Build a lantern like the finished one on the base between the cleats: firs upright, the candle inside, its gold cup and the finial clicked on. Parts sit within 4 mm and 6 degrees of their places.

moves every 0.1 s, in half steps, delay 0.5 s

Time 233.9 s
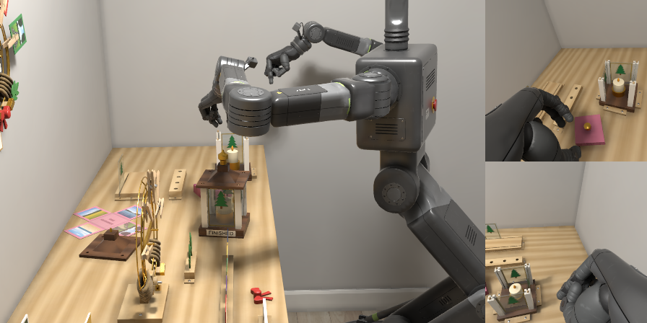C518 R525611805476586456412499547000t521544580i518547624m506543574r490540566l478539560e634594821 L487622703520595526574502433035t515478624i523428625m506428625r490460566l478461559e507586600

L498494389516468493500
L498496389518468493500t500502500i500498500m500498500e612496439
L499496392517468495500e612502451
L497500391517466495500t500502500i500498500m500498500e614502462
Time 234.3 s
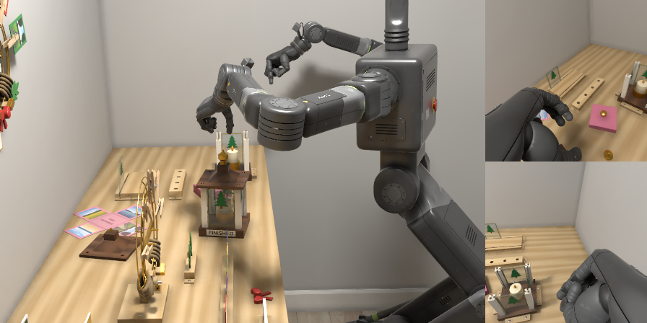C518 R525611805476586456412499547000t521544580i518547624m506543574r490540566l478539560e633594821 L486619680519589541589501455040t514480624i524426625m506426625r490460566l478461559e524588578

L499504394517468497500t500502500i500498500m500498500e609498473
L499512396517470497500t500502500i500498500m500498500e604494482
L498516410515472499500e586494491
L498522428511478498500t500501500i500499500e564500495
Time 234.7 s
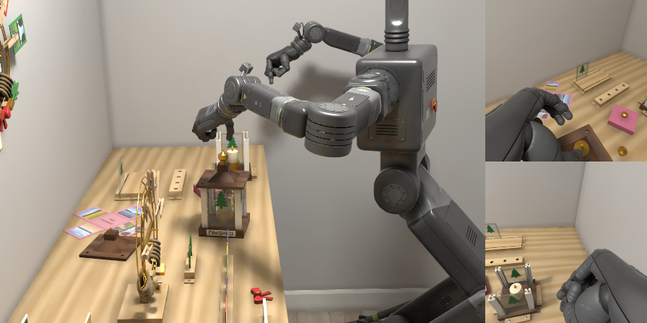C518 R525611805476586456412499547000t521544580i518547624m506543574r490540566l478539560e633595821 L485618656512582556598501478044t515483624i524424625m506423625r490460566l478461559e548587562

L498524457506486499500
L498524477504492501500
L497516493
hold
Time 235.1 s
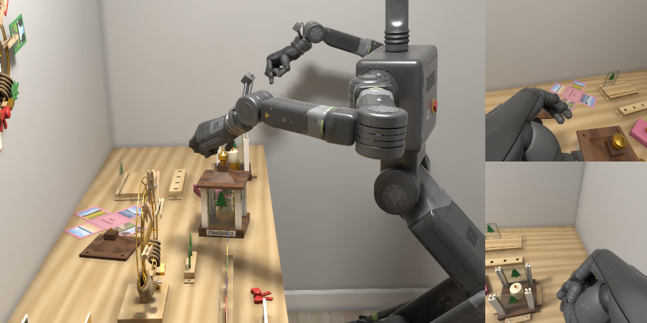C518 R525611805475586456412499547000t521544580i518547624m506543574r490540566l478539560e633595821 L485619633498574568600500502049t515485624i524422625m506421625r490460566l478461559e572586556

hold
hold
hold
hold
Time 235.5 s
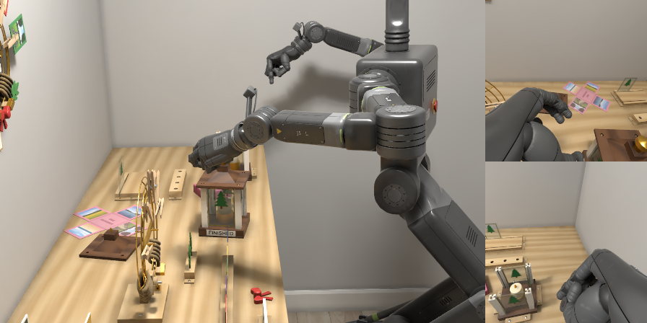C518 R525611805475586456412499547000t521544580i518547624m506543574r490540566l478539560e633595821 L484624625492570571599500512050t515485624i524421625m506421625r490460566l478461559e581586556

L497500504
L497502505
hold
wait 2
B501500502
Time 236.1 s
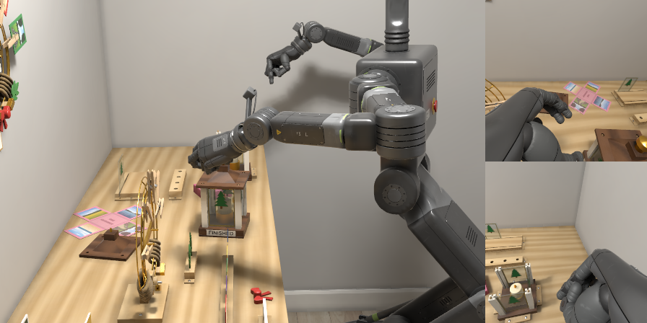C518 R525611805475586456412499547000t521544580i518547624m506543574r490540566l478539560e633595821 L484624625492570571599500512050t515485624i524421625m506421625r490460566l478461559e581586556

B506502510
B515504524
B525507540
B533509553
B538511562
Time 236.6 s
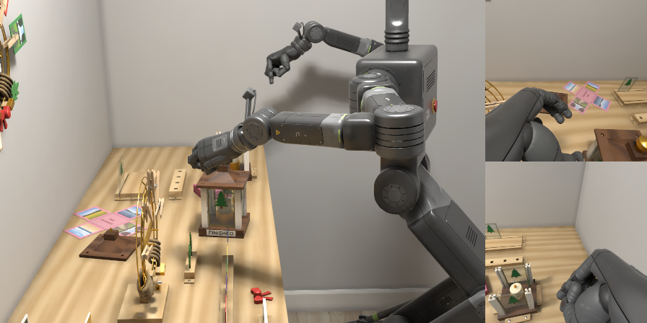C518 R525611805475586456412499547000t521544580i518547624m506543574r490540566l478539560e633595821 L484624625492570571599500512050t515485624i524421625m506421625r490460566l478461559e580586556

R498498500500500498500 B542513568
R502496498 B543514570
R503496496 B543513570
B540512566
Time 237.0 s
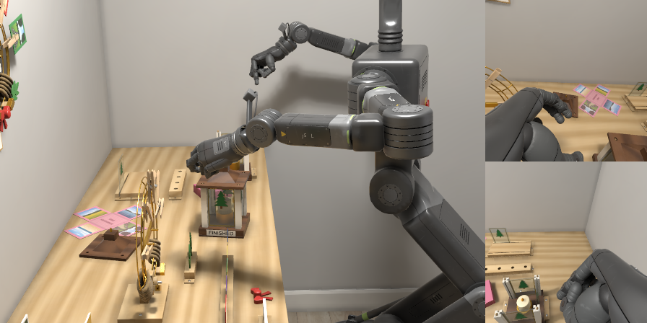C518 R508611798479586454408499539000t521544580i518547624m506543574r490540566l478539560e618595824 L483624616485570569598500520050t515485624i524421625m506421625r490460566l478461559e583586555

B535511559
B529509548
B521506533
B512503519
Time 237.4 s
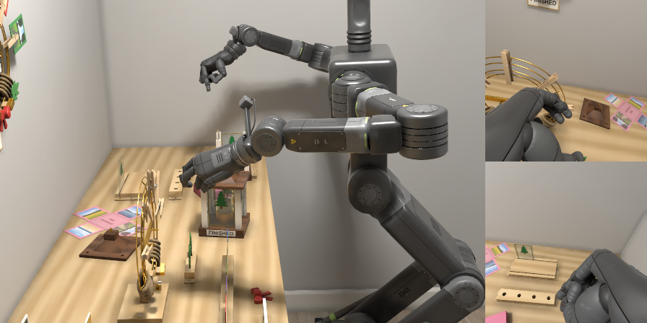C518 R467611776490586451402500520000t521544580i518547624m506543574r490540566l478539560e571595824 L480624593471571565592500540050t515485624i524421625m506421625r490460566l478461559e591586554

hold
hold
hold
hold
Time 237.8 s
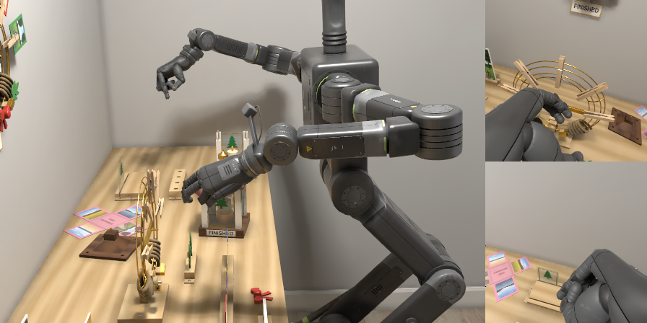C518 R438611752499587450400500503000t521544580i518547624m506543574r490540566l478539560e531595817 L481625574461570560584500555050t515485624i524421625m506421625r490460566l478461559e599586554

hold
hold
Rt500501506i499508502m500500503
Rt498494527i499526505m499504521
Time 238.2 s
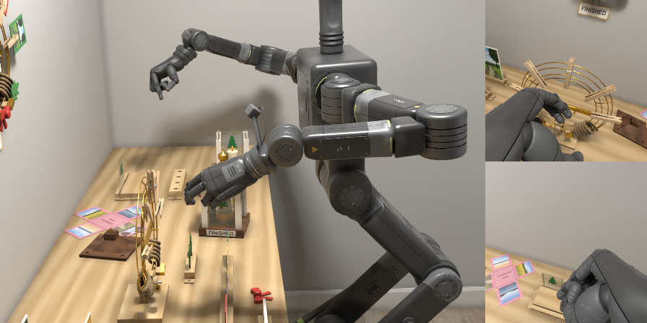C518 R436611749499587450400500501000t521544580i518547624m506543574r490540566l478539560e524595814 L483624572460570559583500556050t515485624i524421625m506421625r490460566l478461559e601586555

Rt496471542i501545503m499520541
Rt495452535i503549498m500550544l501500500
Rt497455517i506534496m501558529
Rt498470501i505517496m501538509
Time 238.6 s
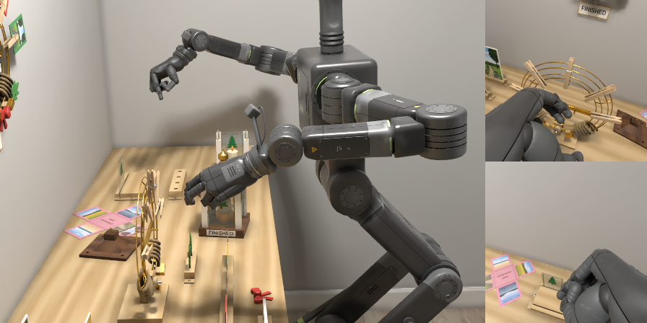C518 R436611750499587450400500501000t521544581i518548625m506543574r490540566l478539560e524595814 L483624572460570559583500556050t515485624i524421625m506421625r490460566l478461559e601586555

Rt499486497m501519500
hold
Rt500497499
hold
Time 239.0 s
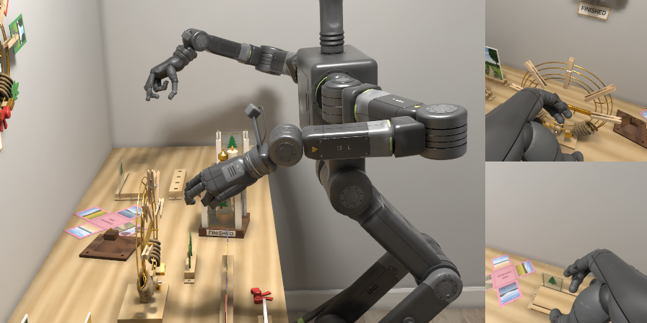C518 R436611750499587450400500501062t516509625i519596627m505576622r490540566l478539560e524595814 L483624572460570559583500556050t515485624i524421625m506421625r490460566l478461559e601586555

hold
hold
R494502499t500501501i501499501m500499501
R490506498502500500500t500503501i501497501m500497500
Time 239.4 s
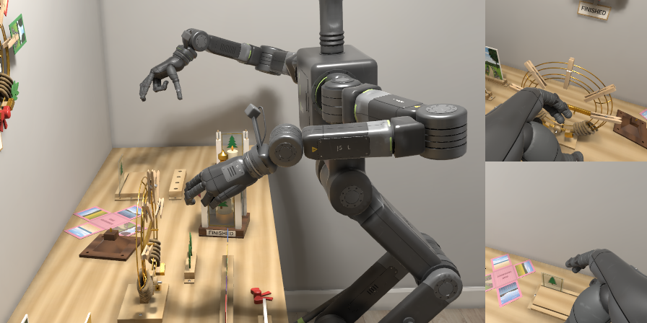C518 R436611750499587450400500501096t515488623i523606624m506605625r490540566l478539560e524595814 L483624572460570559583500556050t515485624i524421625m506421625r490460566l478461559e601586555

R489508496m500497500
R489508496502500500500i500496501
R489508496502500500500t500503501i500498500
R487510495502500500500t500507502i500497501m500497501r500500499l500500499
R485510495504500501500t500503500i500498500m500497500r500500501l501500500
R485512495t500503500i500495500m500495500r500500501
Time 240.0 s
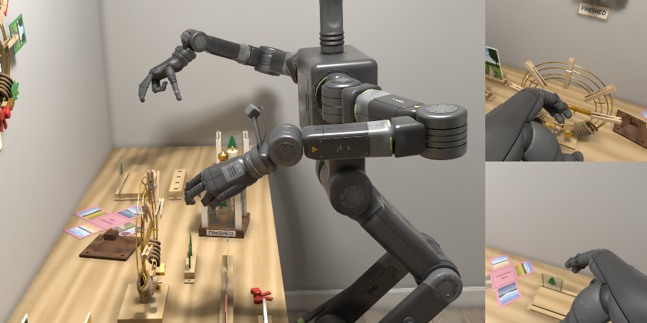C518 R435611749499587450400499501096t515488623i524605625m506605625r490540566l478539560e523595814 L483624572460570559583500556050t515485624i524421625m506421625r490460566l478461559e601586555

R483512493504500503500t500502499m500496499
R481514492t500504500i500497500m500495500
R479516492504498501500t500504500i500496500m500495500
R479518492504498501500i500498500m500498500r500500499
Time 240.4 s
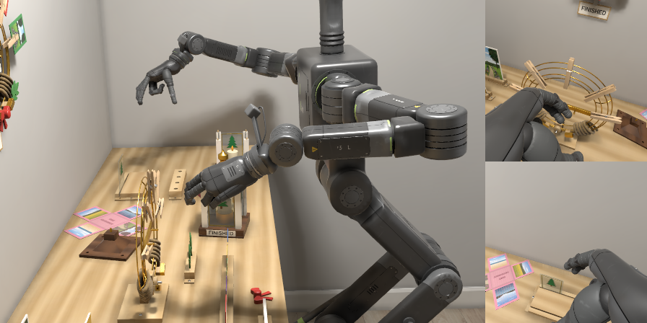C518 R433614748499588452400499501091t515495625i524601626m506602626r490540565l478539559e521596813 L483624572460570559583500556050t515485624i524421625m506421625r490460566l478461559e601586555

R479518492504500503500t500509501i500496500m500495500r500500498l500501498
R479518492504500503500t500504500m500495500r500500499l500501500
R477518491504500501500t500503500i500496500m500495501
R477518491506500501500t500501499i500496500m500495500r500500501l500500501
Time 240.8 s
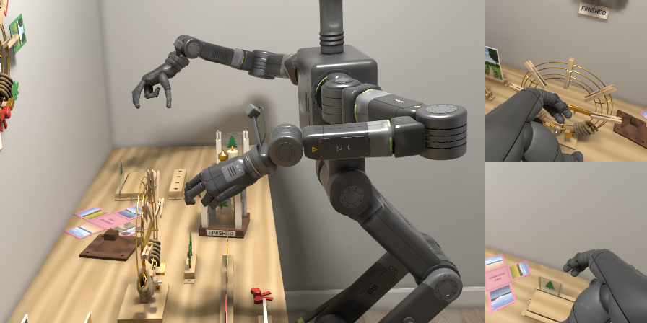C518 R429617747498589454400498501082t515498625i524596626m506596625r490540566l479539560e518598811 L483624572460570559583500556050t515485624i524421625m506421625r490460566l478461559e601586555

R477518491505500503500t500502500i500496500m500495500
R478520489504500503500t500503500i500496500m500495500
R478522489504500501500t499504500i500496500m500496500
R477522491506500501500i500496500m500495500
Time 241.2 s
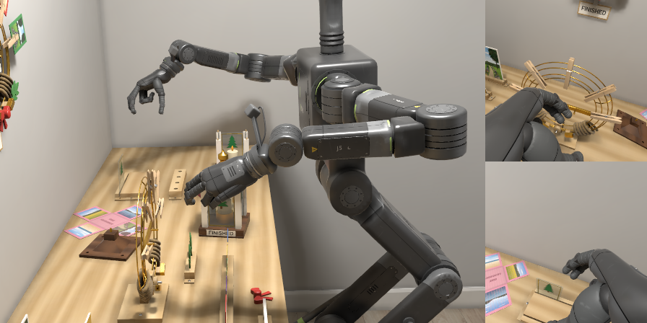C518 R425620745497590456400497500072t515505625i524591626m506591625r490540565l479540559e514600809 L483624572460570559583500556050t515485624i524421625m506421625r490460566l478461559e601586555

R477520491505500503500t500503500i500496500
R477522491504498503500t500504500i500496500m500495500
R477522491504498501500t500504500i500495500
R477522491504500503500t500504500i500495500m500495500
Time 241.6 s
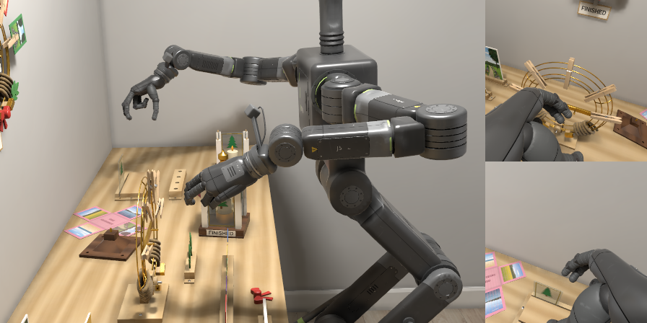C518 R420625743496591460400495500064t515506625i524587626m506585625r490540566l479540560e510602806 L483624572460570559583500556050t515485624i524421625m506421625r490460566l478461559e601586555

R479520492504500503500t500504500i500495500
R481522492504500501500t500504500i500494500m500495500
R481522492504500501500t500504500i500495500
R481522492504500503500t500504500i500494500m500495500
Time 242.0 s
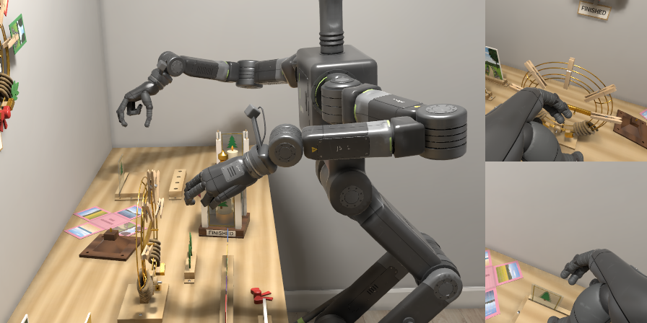C518 R415630741495593463400494498054t515511625i524581626m506579625r490540566l479540560e506605803 L483624572460570559583500556050t515485624i524421625m506421625r490460566l478461559e601586555

R483520493504500503500t500505500
R485520495504500501500t500505500i500495500m501495500
R487520495504500501500t500505500
R487520495t500505500i500496500m500496500
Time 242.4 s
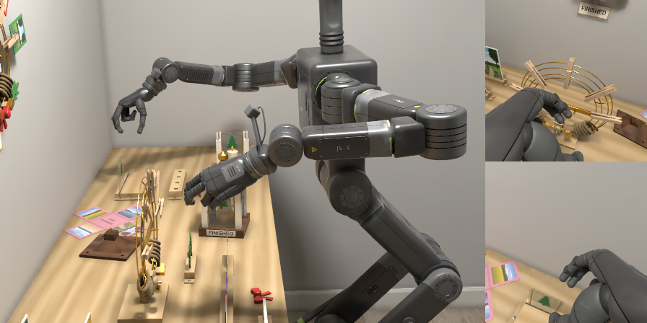C518 R410635739494594466400493498043t515516625i524574626m506573625r490540566l479540560e502607800 L483624572460570559583500556050t515485624i524421625m506421625r490460566l478461559e601586555

R487522495502500502500t500505500
R489524496504500503500t500502500
R491526496t500507498i500496499m500497499r500500499l500500499e495504493
R492524498t500502500i500500499m501500500r500500501l500499500
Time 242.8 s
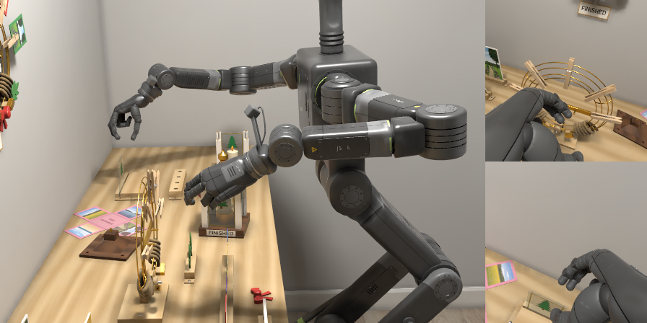C518 R407639737493595468400492498033t515521625i524569626m506569625r490540566l479540560e500609797 L483624572460570559583500556050t515485624i524421625m506421625r490460566l478461559e601586555

R496514501t500501500i500501500m500501500r500500501
hold
hold
Rr500500499
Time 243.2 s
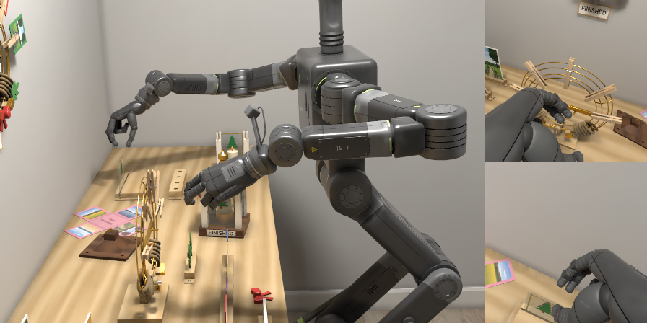C518 R404645736492595471400491497024t515526625i524565626m506565625r490540566l479540560e498611794 L483624572460570559583500556050t515485624i524421625m506421625r490460566l478461559e601586555

hold
hold
R500500502
R499500504
hold
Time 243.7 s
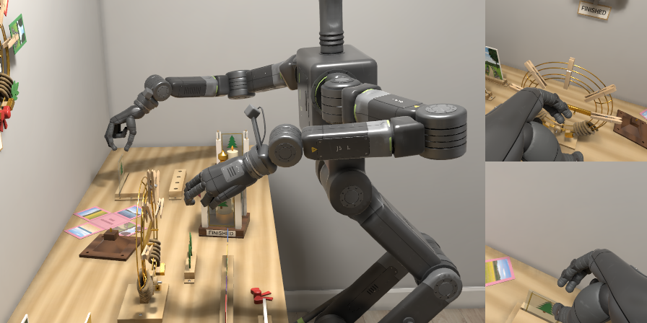C518 R403648736492595471400491497022t515528624i524565625m506566625r490540566l478539560e498612794 L483624572460570559583500556050t515485624i524421625m506421625r490460566l478461559e601586554

R499500504
R500500502
hold
R500504498
R500512492
R498524487t500501500i500499500m500499500
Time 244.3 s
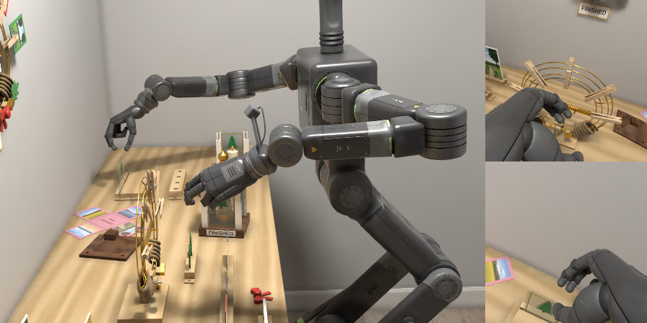C518 R403648736492595471400491497022t515528624i524565625m506566625r490540566l478539560e498612794 L483624572460570559583500556050t515485624i524421625m506421625r490460566l478461559e601586554

R498534489t500507499i500496499m500497499r500500499l501501499
R498536491t500504500i500496500m500496500r500501500l501500500
R499530494t500504500i500495500m500496500
R500522498t500502500m500496500r500500501
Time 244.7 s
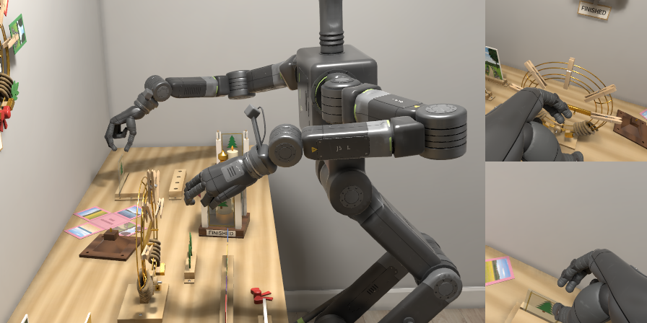C518 R403649736492595471400491497022t515528624i524565625m506566625r490540566l478539560e498612794 L483624572460570559583500556050t515485624i524421625m506421625r490460566l478461559e601586554

R500510502t500503500i500495500m500495500
Rt500503500i500495500m500496500
Rt500503500i500495500m500496500
Rt500503500i500495500m500495500
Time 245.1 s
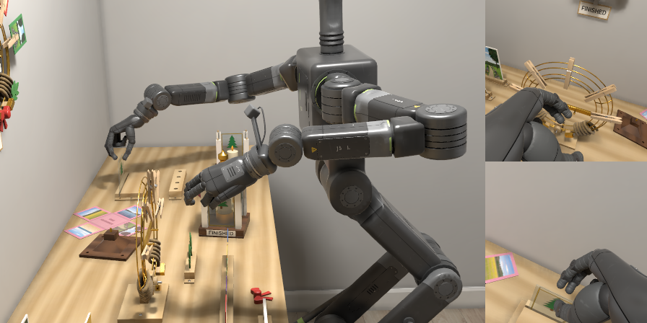C518 R403656733492595470400491497014t515533624i524562625m506562625r490540566l479539559e497615792 L483624572460570559583500556050t515485624i524421625m506421625r490460566l478461559e601586554

Rt500504500i500495500
Rm500495500
Rt500502499i499498499m500499499
R500498500t501509497i498495498m500497498r500500498l500501498
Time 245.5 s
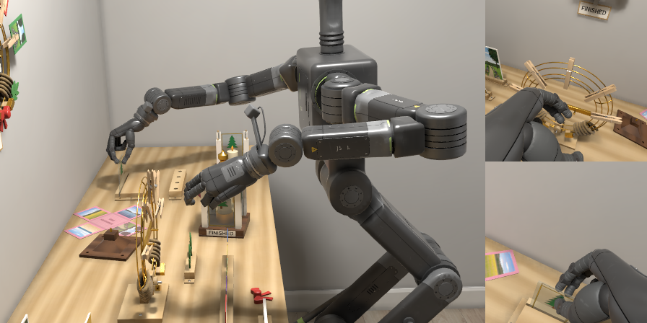C518 R403658733492595471400491497006t515536624i524556626m506557625r490540566l479539560e498616791 L483624572460570559583500556050t515485624i524421625m506421625r490460566l478461559e601586554

R500490500t501515494i498493497m500495497r500500497l500500497
R500478502t502517494i498492497m499494497r500500497
R500466502i498491497m499493497r500500497l501500497
R500462502i498491496r500500497
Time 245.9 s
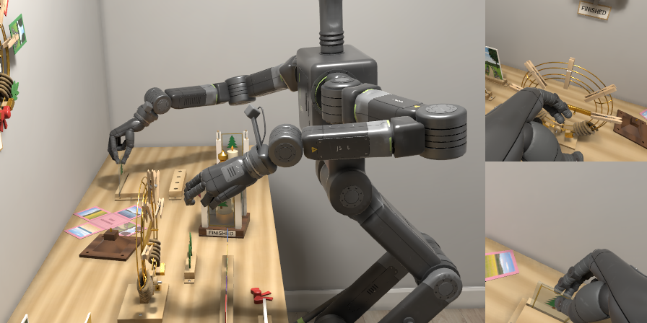C518 R403658733492595471400491497000t515537625i524552626m506553626r490540566l479539560e498616791 L483624572460570559583500556050t515485624i524421625m506421625r490460566l478461559e601586554

R500468502r500500497l501501498
R500480502r500500497l500500498
hold
Rr500501497l500500498
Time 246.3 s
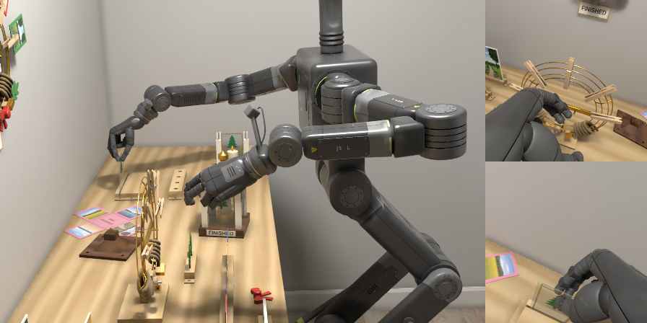C518 R403655733492595471400491497000t515539624i524552626m506553625r490540563l479539557e497615791 L483624572460570559583500556050t515485624i524421625m506421625r490460566l478461559e601586554

hold
hold
R505488503500496500500r499501499l500501499
R513474505500492500500
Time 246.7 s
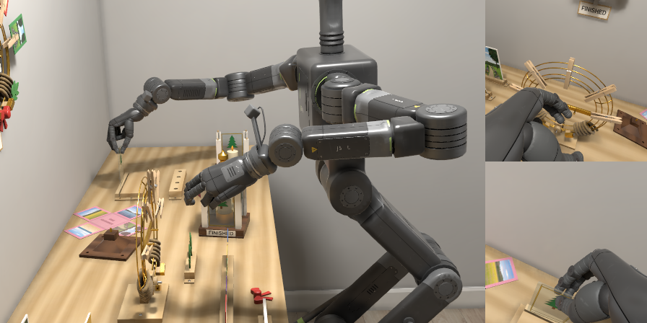C518 R403649733492595471400491497000t515539624i524552625m506552625r490540560l479539554e497613792 L483624572460570559583500556050t515485624i524421625m506421625r490460566l478461559e601586554

R530458512500484500500
R549450518500474498500r500501499l500501499
R562450525500468500500e540468547
R570456526500464500500
R572462527500462498500
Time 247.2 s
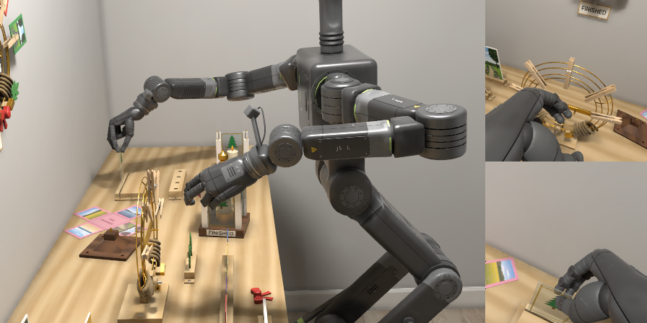C518 R404648734492595470401491495000t515539624i524552625m506552625r490541557l479540552e497613792 L483624571460570559583500556050t515485624i524421625m506421625r490460566l478461559e601586554

R571466524498462498500
R569468524498462498500
R571470524500462498500
R571472524500462500500
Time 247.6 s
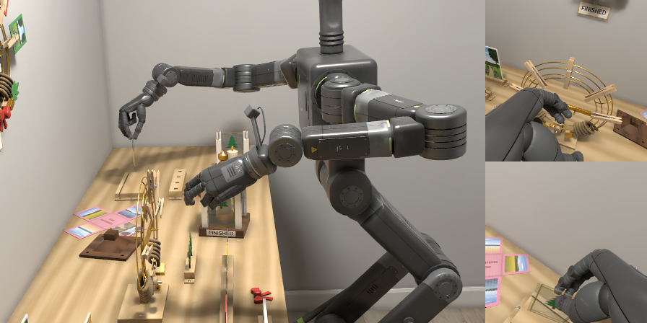C518 R415638737498595470403491476000t515539624i524552625m506552625r490542556l478541551e503608800 L483624572460570559583500556050t515485624i524421625m506421625r490460566l478461559e601586554

R571474524500462500500
R571474524500462498500
R571476524498462498500
R571480524498462498500
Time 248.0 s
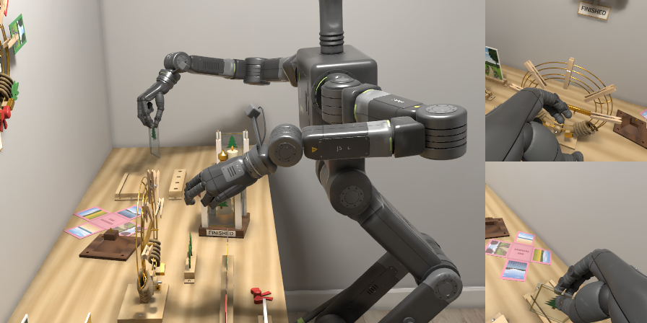C518 R431630743507595471414491450000t515539624i524552625m506552625r490542556l478541551e512603808 L483624572460570559583500556050t515485624i524421625m506421625r490460566l478461559e601586555

R571480524500462498500
R571482524500462498500
R571484524500464498500
R571486524500462498500
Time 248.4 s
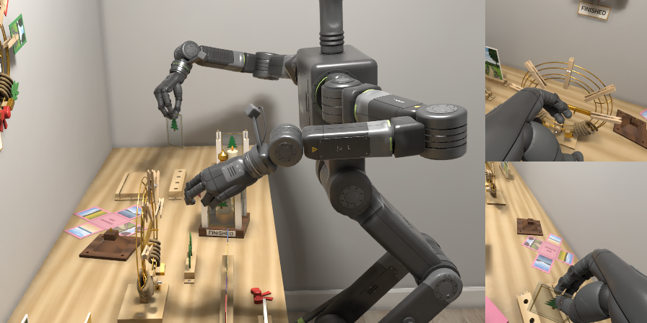C518 R447625748514596474431491428000t515539624i524552625m506552625r490542556l478541551e521599813 L483624572460570559583500556050t515485624i524421625m506421625r490460566l478461559e601586555

R569488524500462498500
R569492522500462498500
R569496522500464500500
R565502521500466500500
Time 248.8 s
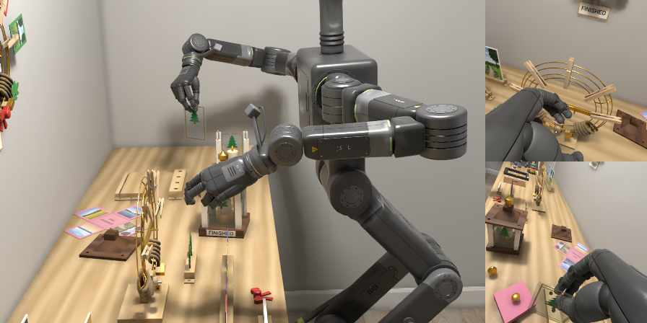C518 R463621753521596479453491412000t515539624i524552625m506552625r490542556l478541551e528596816 L483624572460570559583500556050t515485624i524421625m506421625r490460566l478461559e601586555

R559510520500468498500
R540518514500478498500
R521520508500488498500
R505514503
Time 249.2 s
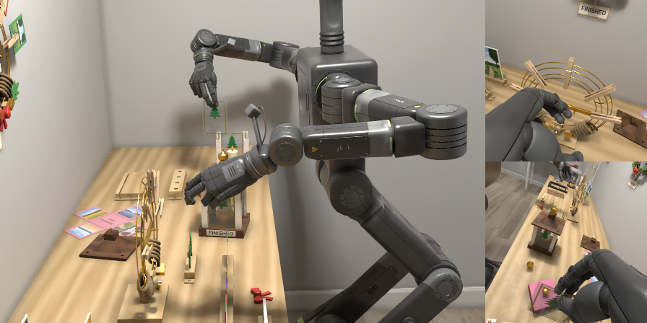C518 R479618759526596486479492403000t515539624i524552625m506552625r490542556l478541551e536591818 L483624572460570559583500556050t515485624i524421625m506421625r490460566l478461559e601586555

hold
R498500500
hold
hold
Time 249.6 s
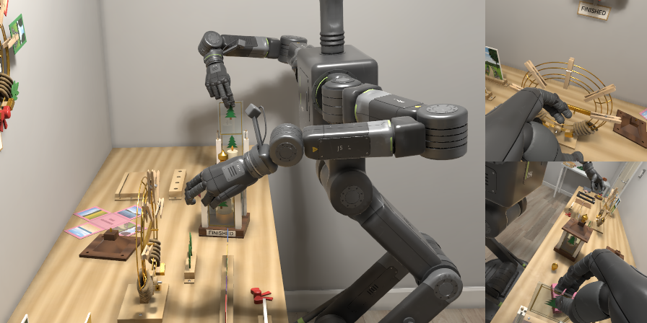C518 R490621762527596492499492400000t515539624i524552625m506552625r490542556l478541551e543587820 L483624572460570559583500556050t515485624i524421625m506421625r490460566l478461559e601586555

hold
R496500499
R494500499
hold
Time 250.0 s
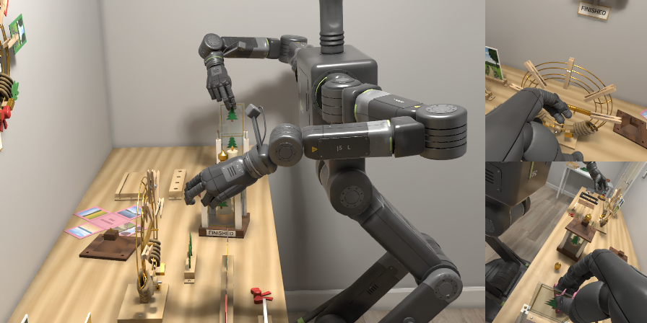C518 R491622763528596492500492400000t515539624i524552625m506552625r490542556l478541551e543586820 L483624572460570559583500556050t515485624i524421625m506421625r490460566l478461559e600586554

hold
hold
R498500500
R498502500
R498504500
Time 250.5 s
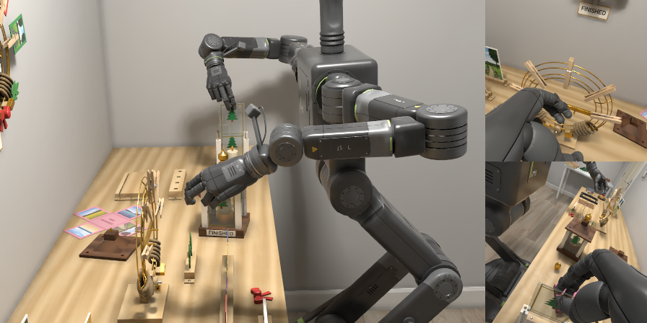C518 R490623762528596492500492400000t515539624i524552625m506552625r490542556l478541551e543586820 L483624572460570559583500556050t515485624i524421625m506421625r490460566l478461559e601586554

R498504498500500502500
R498506500
R498506500
R498506500
R498506500
R498506500
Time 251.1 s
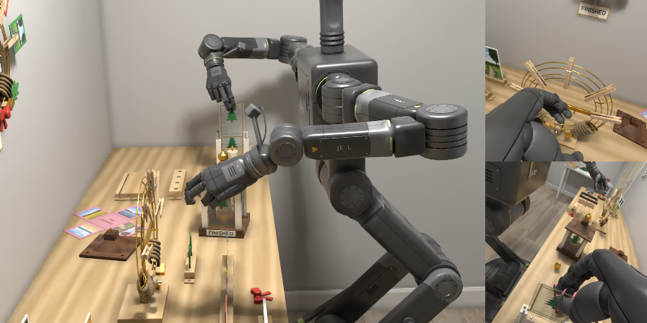C518 R490623762528596492500492400000t515539624i524552625m506552625r490542556l478541551e543586820 L483624572460570559583500556050t515485624i524421625m506421625r490460566l478461559e601586554

R498506500
hold
Rm500492496r500501499
hold
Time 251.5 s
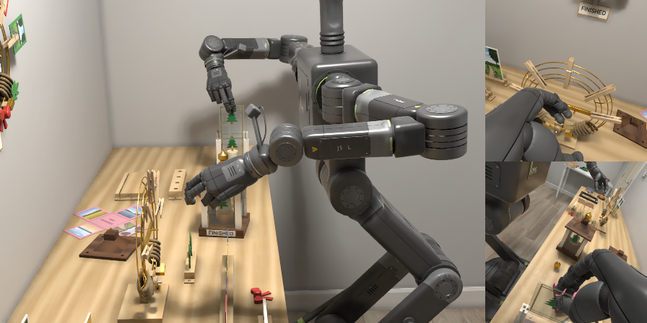C518 R490624762527596492500492400000t515539624i524552625m506552625r490542556l478541551e544586820 L483624572460570559583500556050t515485624i524421625m506421625r490460566l478461559e601586554

hold
R498510502
R498522500
R498538500
